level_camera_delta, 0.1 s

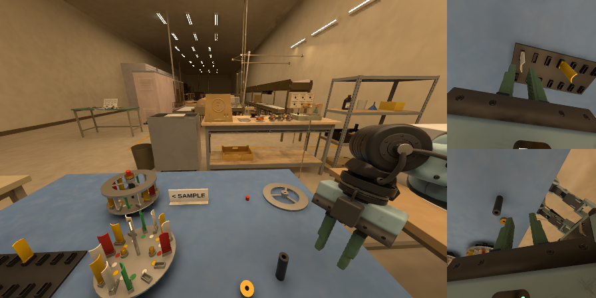R 204 279 195, -24 96 -13, 53 1 -85, 28. L -631 329 264, 0 100 -1, 100 0 5, 22. Base. Camera 434, 0 35 94, 100 0 0

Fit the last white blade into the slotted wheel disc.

R500500500 L500508501501500500500
